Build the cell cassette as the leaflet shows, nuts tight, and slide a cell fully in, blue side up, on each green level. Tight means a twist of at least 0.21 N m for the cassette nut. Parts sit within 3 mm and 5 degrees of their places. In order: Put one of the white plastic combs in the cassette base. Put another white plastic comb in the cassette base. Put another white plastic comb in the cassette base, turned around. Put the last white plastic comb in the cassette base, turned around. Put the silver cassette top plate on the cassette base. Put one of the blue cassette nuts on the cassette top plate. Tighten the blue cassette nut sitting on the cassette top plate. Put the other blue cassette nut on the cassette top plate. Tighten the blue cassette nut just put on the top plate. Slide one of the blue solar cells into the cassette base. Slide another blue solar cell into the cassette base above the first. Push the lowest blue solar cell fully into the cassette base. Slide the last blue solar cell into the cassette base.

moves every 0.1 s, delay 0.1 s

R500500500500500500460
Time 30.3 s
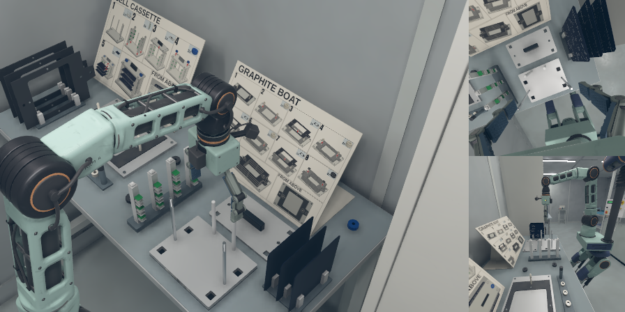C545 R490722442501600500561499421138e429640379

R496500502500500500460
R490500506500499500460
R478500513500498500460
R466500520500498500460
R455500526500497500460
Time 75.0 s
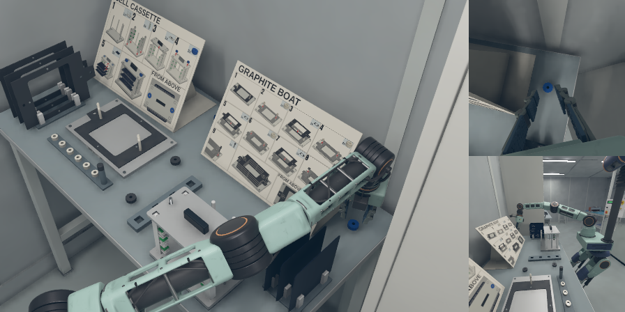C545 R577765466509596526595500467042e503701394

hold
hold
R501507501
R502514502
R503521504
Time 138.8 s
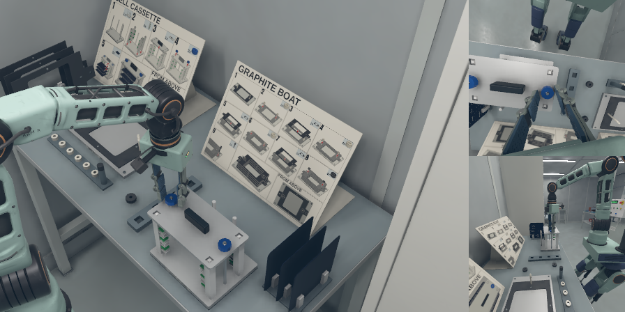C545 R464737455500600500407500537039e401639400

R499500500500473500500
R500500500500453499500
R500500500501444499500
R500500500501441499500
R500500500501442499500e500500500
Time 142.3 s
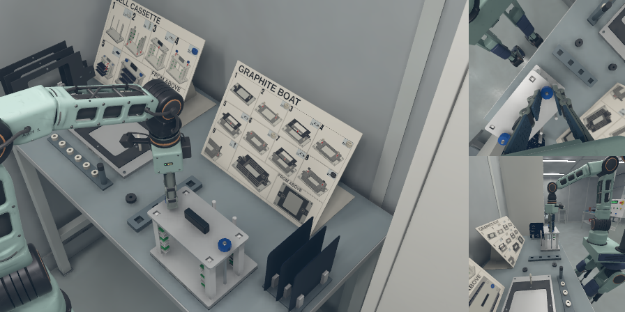C545 R464737455500600500493500600029e401639400

R500500500499557501500
R500500500500558501500
R500500500499557501500
R500500500500558501500
R500500501499557501500
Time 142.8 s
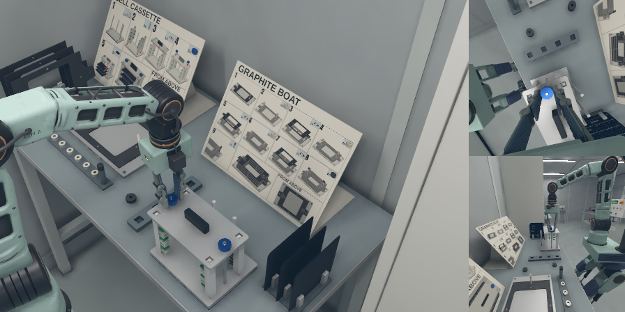C545 R464737455500600500584500554029e401639400

R501500500500558502500
R501500501500558501500
R501500501500557501500
R501500501500556501500e499500500
R501500501500557501500
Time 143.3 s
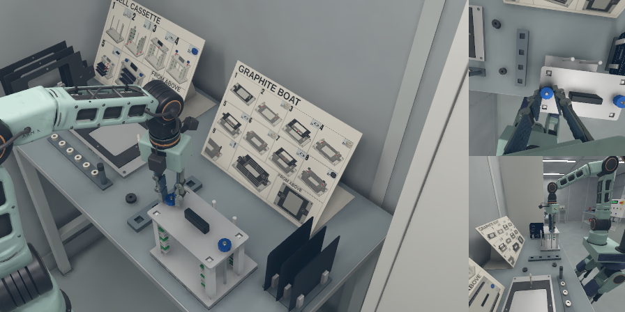C545 R464737455500600500588500452029e401639400

R501500500500558501500
R501500500500558501500e501500498
R501500500500558501500
R501500500500557501500e501500498
R501500500500558501500e501500498
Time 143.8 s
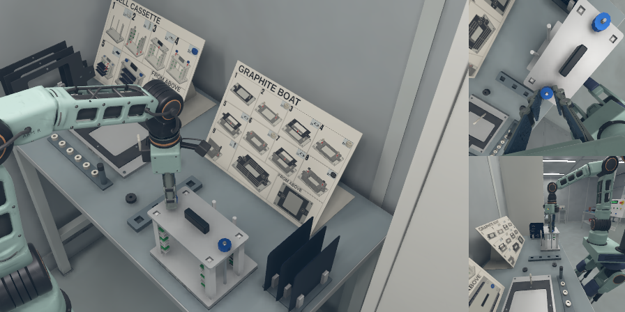C545 R463737455500600500499500400029e401639400

R501500500500557501500e500500499
R501500500500558501500
R501500500500558501500
R501500500499557501500
R501500500499557501500
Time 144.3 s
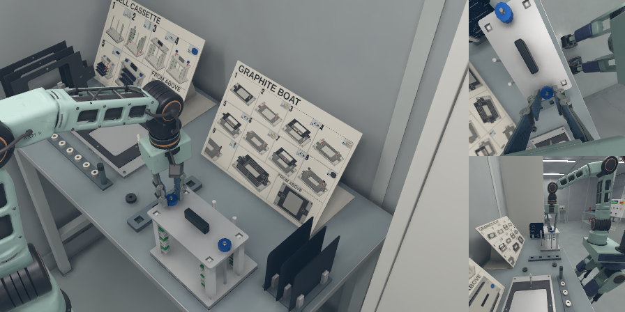C545 R464737455500600501411501454029e402639399

R501500500499557501500e499500501
R501500500500557501500e499500500
R501500500500552501500
R501500500500545501500
R501500500500528501500
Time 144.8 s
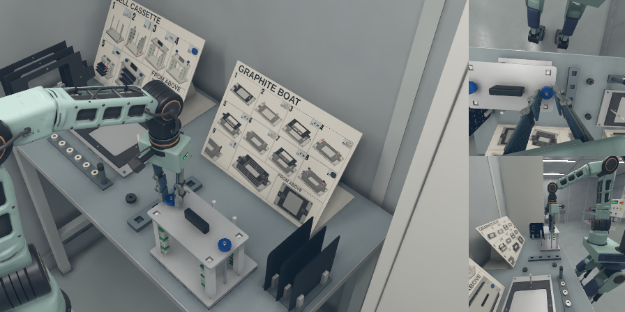C545 R464738455501600500414500551029e401639400

hold
hold
hold
R501500500500500500510
hold
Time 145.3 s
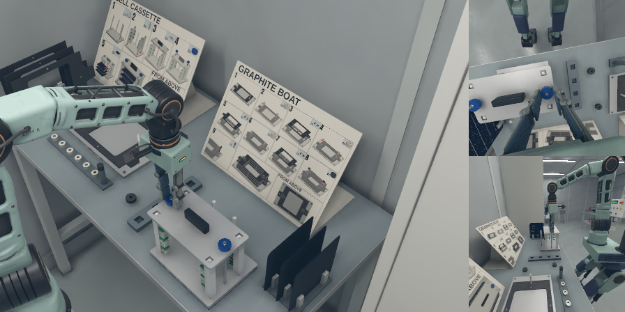C545 R464738455500600500424500565029e401639401

hold
hold
R499500500500487500500
R499500500501464500500
R500500500501448499500
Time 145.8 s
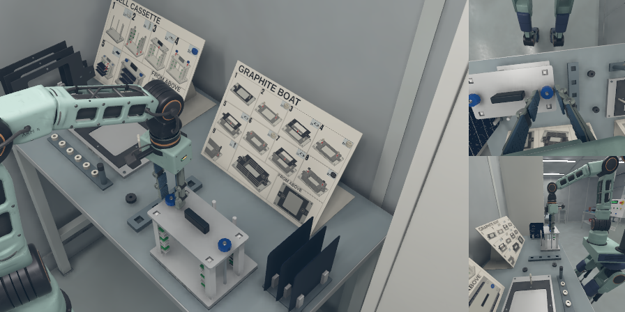C545 R464738456500600500415500553039e400639401

R500500500500443499500e501500498
R500500500500444499500e499500502
R500500501501442499500e499499501
R501500499501442499500e500499499
R500500500500443499500
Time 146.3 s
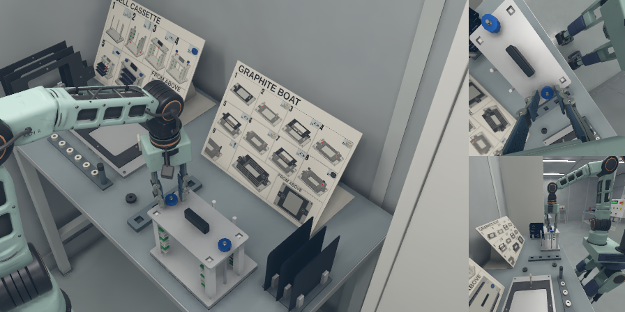C545 R464738455500600501413501451039e401639400

R500500500500444499500
R499500501501443499500e501500498
R500500499501443499500
R500500499500443499500
R500500501500442499500
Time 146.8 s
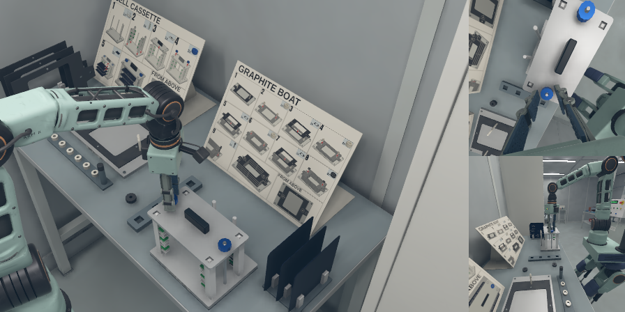C545 R464738455500600501501501400039e401639399

R500499501500443499500
R500499499500442499500e501501499
R500500499501443499500e501501498
R500501500501443499500
R500500500500443499500
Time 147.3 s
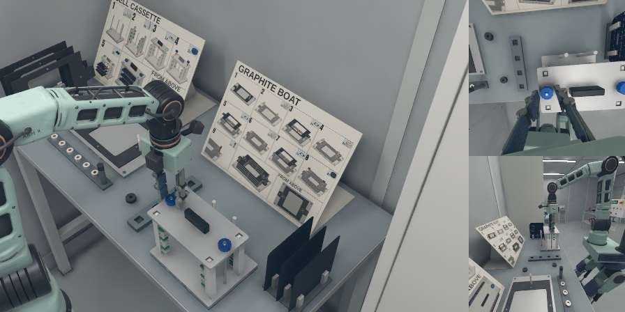C545 R464738455500600501589501454039e401639400

R500500501500443499500
R500500500501442499500
R500500500501443499500
R500500499500443499500
R500500501500443498500
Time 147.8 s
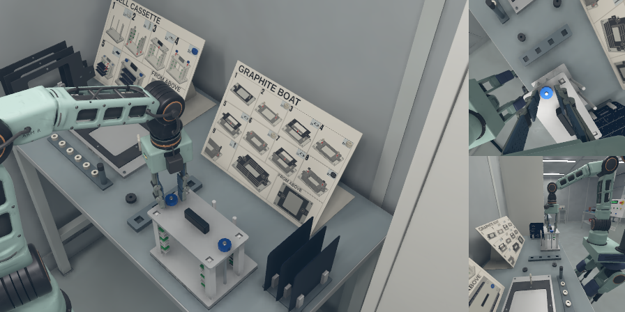C545 R464737455500600501583500556039e401639401

R500500501501443499500
R501500499501443499500e499500501
R500500501500442499500e501499499
R500500500500446499495e501500498
R500500500500451499500e500500499
